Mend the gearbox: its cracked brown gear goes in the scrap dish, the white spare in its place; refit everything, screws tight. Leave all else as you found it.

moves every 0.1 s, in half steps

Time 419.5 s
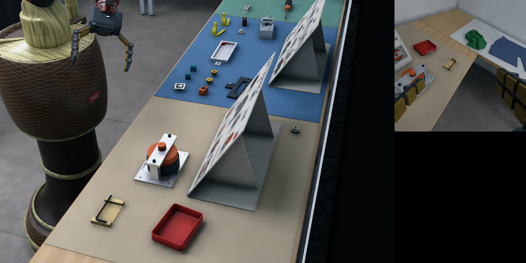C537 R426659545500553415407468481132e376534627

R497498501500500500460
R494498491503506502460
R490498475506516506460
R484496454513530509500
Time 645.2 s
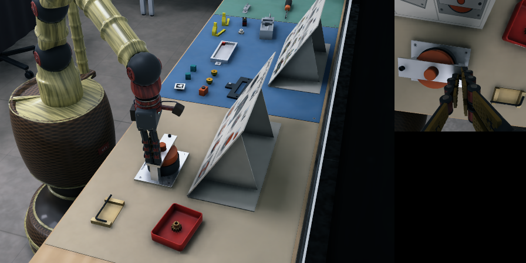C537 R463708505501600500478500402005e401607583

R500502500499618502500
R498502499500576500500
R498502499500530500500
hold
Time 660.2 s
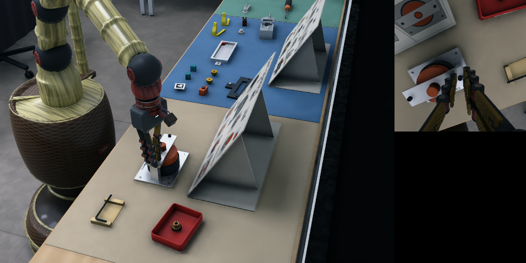C537 R463709504501600500437500422014e401607583

R498498503500490500500
R498496503500450500500
R498494503500404500500
R498494503500378500500
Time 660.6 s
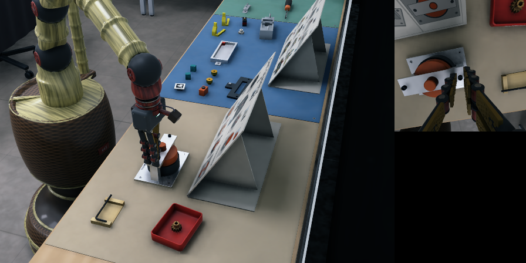C537 R463709504500600500466500406014e401607584

R498494503501374498500
R498494503501374498500
R497496501501374498500
R497496501498374499500
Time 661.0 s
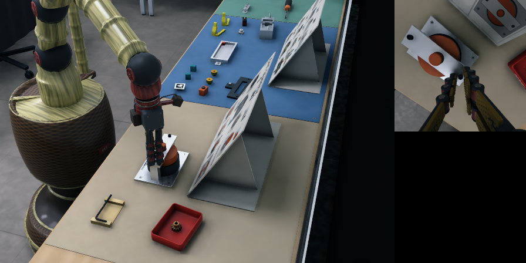C537 R463708504500600501552501415014e401607583

R497498501498374499500
R499496502498372499500
R499496502500374500500
R499496502500374500500
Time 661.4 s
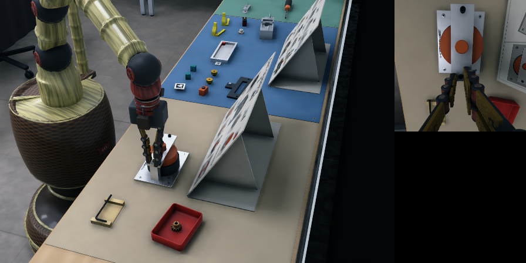C537 R463708504500600500599500488014e401607583

R499496502500374500500
R500496500500374500500
R502496501500374500500
R501498503501374498500
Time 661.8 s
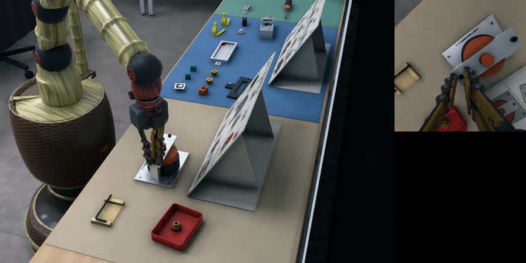C537 R463709504499600500572500570014e401607583

R501496503501374498500
R499496502498374499500
R500496500498374499500
R501496503500374500500
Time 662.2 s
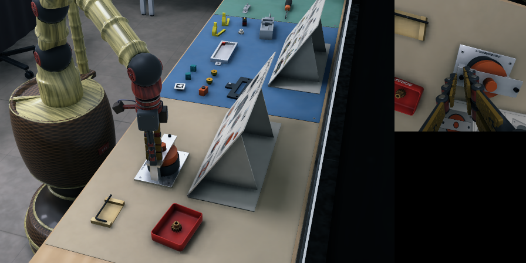C537 R463709504500600500501500600014e401607583

R501496503500374500500
R501496503498374499500
R500496504499374497500
R500498504501372498500
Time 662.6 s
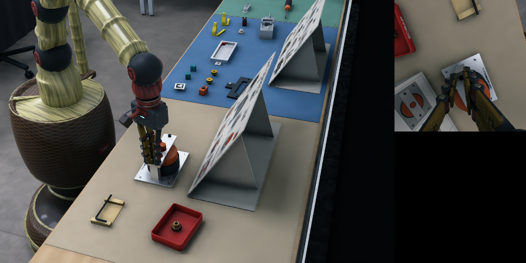C537 R463708504500600499423500564014e401607584

R500500504500372500500
R500500504500374500500
R500498504498382499494
R498498503498424499500
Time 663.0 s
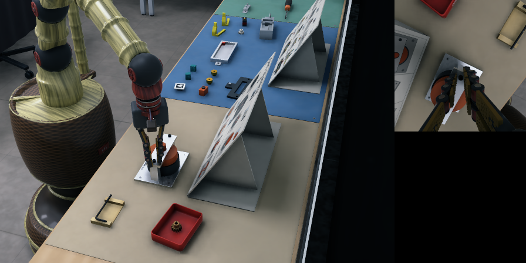C537 R463709504500600500405500470014e401607584

R498498503500470500500
R499498502
hold
hold
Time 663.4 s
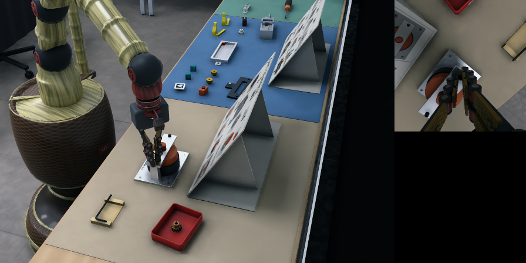C537 R463709504500600500410500457007e401607583

R500496500498508499497
R500496500500550500500
R498496499500596500500
R498496499500622500500
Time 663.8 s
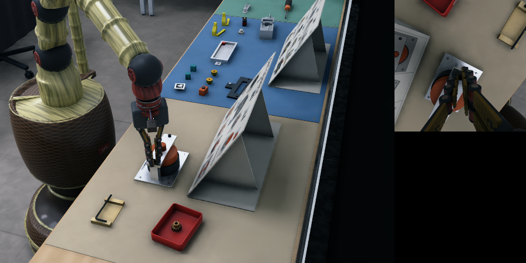C537 R463709504500600500401500489006e401607583

R498496499497628501500
R498496499499628502500
R498496499499626502500
R497496501500626500500
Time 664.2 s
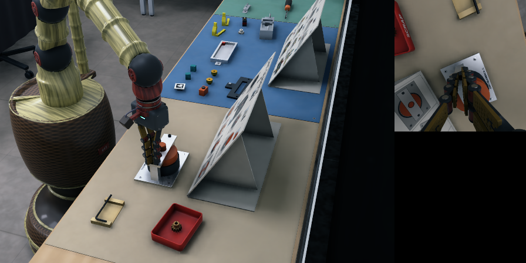C537 R463709504500600500429500571006e401608583

R497496501500626500500
R497496501500626500500
R497496501499626502500
R497496501501628503500
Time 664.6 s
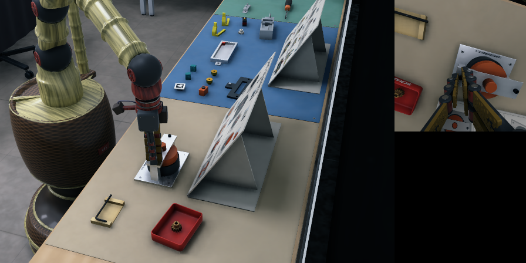C537 R463709504500600500500500600006e401607583

R497496501502628501500
R497496501500626500500
R499496502499626502500
R499496502499626502500
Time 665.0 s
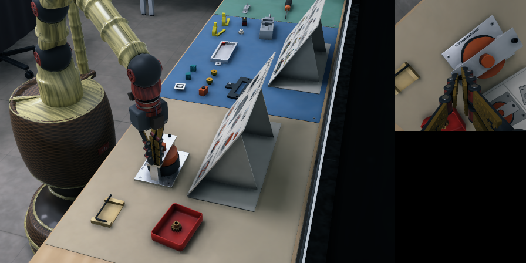C537 R463709504500600500578500563006e401608583

R499496502500626500500
R499496502500626500500
R499496502500628500500
R499496502499628502500
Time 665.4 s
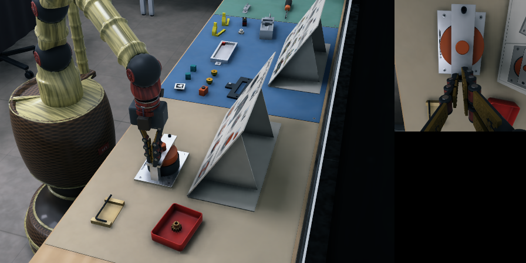C537 R463709504500600501594500467006e401607583

R499496502499626502500
R500496500500626500500
R500496500500626500500
R500496500500626500500
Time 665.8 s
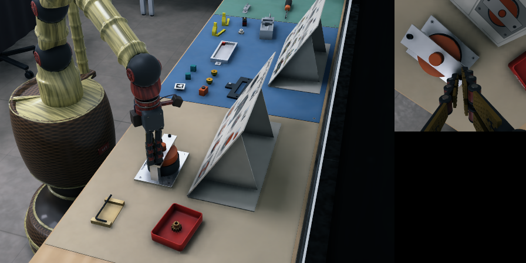C537 R463709505500600500533500406006e401607583

R500498500500626500500
R500498500500626500500
R500498500500618500500
R500498500500578500500
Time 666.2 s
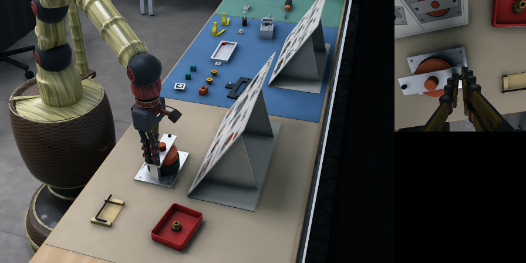C537 R463709505501600500449500414006e401607584

R498498499500532500500
hold
hold
R498498499498498499508
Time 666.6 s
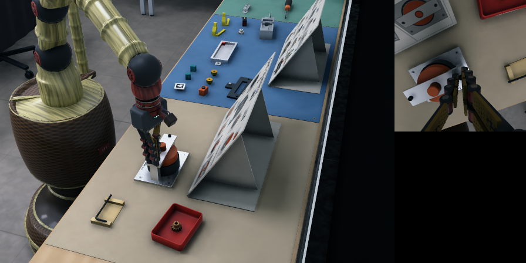C537 R463709505501600500437501422005e401607583

hold
hold
hold
hold
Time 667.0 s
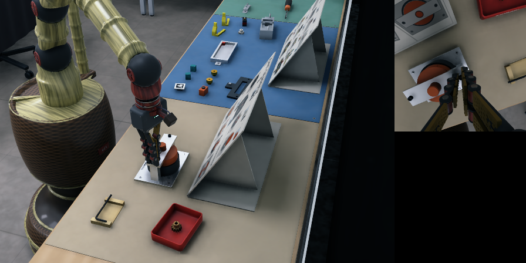C537 R463709505501600500437501422007e401607583

hold
R499498502
R499488502
R498476503500496500534
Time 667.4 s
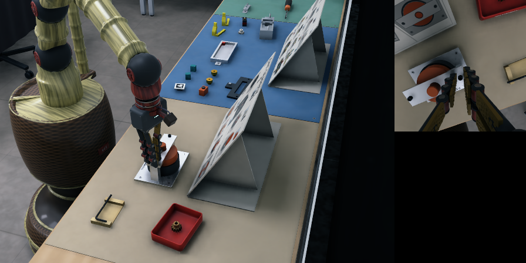C537 R463709504501600500437501422014e401607583

R496462502500486500500
R494460498498470499500
R488468492498442496500
R480480487497414493500
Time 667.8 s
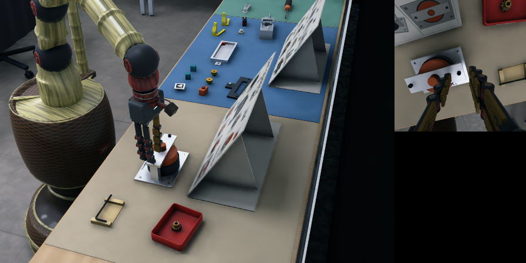C537 R462702503502600500456500410042e399605585

R471490481498398492500
R470496480495394492500
R469500478493392493500
R471502479491392492500
